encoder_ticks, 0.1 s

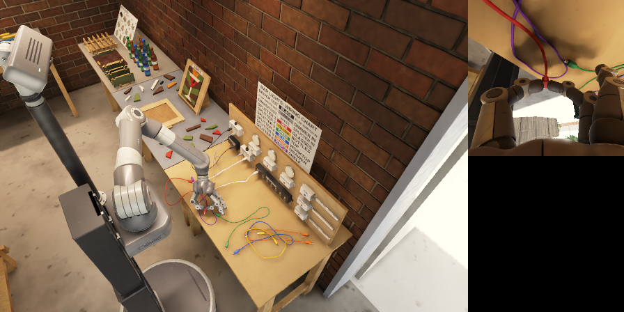R joints -72 79 -47 114 45 55 13, 384 95 897, -22 -40 -89, 76 -64 10, 5, tips 0 -16 159, 30 99 174, 0 12 160, -30 98 175. Torso joints 988. Base. Camera 19 -713 2280, 38 56 -74, 83 -56 0
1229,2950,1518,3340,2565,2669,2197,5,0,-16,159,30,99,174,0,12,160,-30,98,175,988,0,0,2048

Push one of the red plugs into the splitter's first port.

1195,2914,1489,3361,2528,2620,2158,0,0,-6,152,30,94,176,0,-5,150,-30,93,177,984,0,0,2048
